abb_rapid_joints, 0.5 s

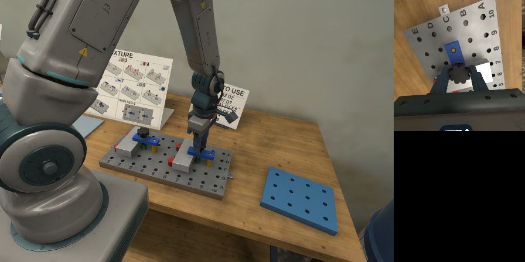R joints 30 30 1 126 -2 24 -104, 412 -195 105, 1 0 -100, -97 23 -1, 40. Torso joints 591. Base. Camera -131 -283 552, 80 15 -58, 25 -96 9
MoveAbsJ [30.2,29.8,1.4,125.9,-1.7,23.7,-104.3], vmax, fine, tool0;
g_MoveTo 39.5;
Set_torso [590.8];
Set_base [0.0,0.0,0.0];

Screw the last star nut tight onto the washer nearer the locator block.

MoveAbsJ [18.0,30.6,-12.9,125.7,16.1,25.0,-59.5], vmax, fine, tool0;
g_MoveTo 25.5;
